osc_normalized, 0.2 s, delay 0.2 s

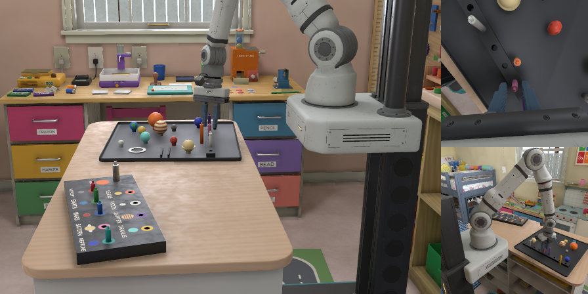R 395 -230 61, 7 12 -99, 88 -47 0, 27. Base. Camera 527 1598 553, -9 -95 -30, -100 9 1

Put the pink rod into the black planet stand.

[0.000, 0.000, -0.008, 0.001, 0.002, -0.010, 0.98, 0.000, 0.000, 0.000]
